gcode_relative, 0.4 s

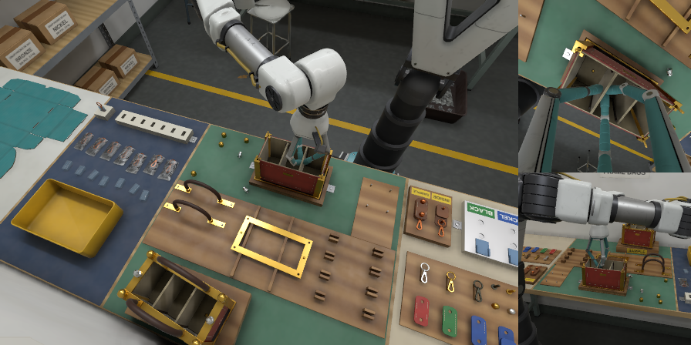R 360 -207 101, -2 -2 -100, 16 -99 2, 1, tips 0 -9 199, 4 3 199, -5 4 199. Base. Camera 773 -84 740, -44 -28 -86, -49 87 -4

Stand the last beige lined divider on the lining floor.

G91 G1 X0.5 Y0.3 Z-0.9 A0.0 B0.0 C0.0 S0.0
M100 (thumb) 0.0 -11.5 4.2
M100 (index) 12.3 8.7 5.2
M100 (middle) -12.4 7.3 5.1
